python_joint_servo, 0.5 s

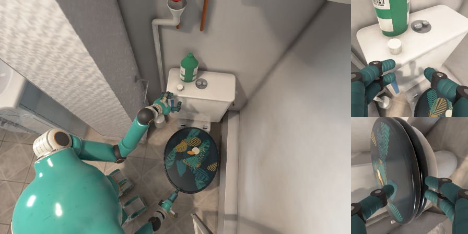R joints -4 3 -4 98 50 -12 125, 352 -192 450, 80 21 -55, -54 -14 -83, 46, tips 0 -32 146, 12 31 147, -12 31 146. L joints 60 -10 7 118 -28 -90 95, 622 168 826, 78 15 -61, 19 -98 0, 43, tips 0 31 146, 12 -29 147, -12 -29 147. Torso joints 336. Camera 355 -184 1823, 20 26 -94, 79 -62 0
right.servo_j([-0.066, 0.051, -0.071, 1.711, 0.879, -0.211, 2.177])
right.gripper.move(0.046)
right.move_thumb(0.000, -0.032, 0.146)
right.move_index(0.012, 0.031, 0.147)
right.move_middle(-0.012, 0.031, 0.146)
left.servo_j([1.043, -0.181, 0.128, 2.057, -0.495, -1.568, 1.664])
left.gripper.move(0.043)
left.move_thumb(0.000, 0.031, 0.146)
left.move_index(0.012, -0.029, 0.147)
left.move_middle(-0.012, -0.029, 0.147)
torso.move(0.336)

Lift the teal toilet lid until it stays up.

right.move_thumb(0.000, -0.033, 0.146)
right.move_middle(-0.012, 0.031, 0.147)
left.servo_j([0.513, -0.096, -0.188, 2.265, -0.269, -1.189, 1.656])
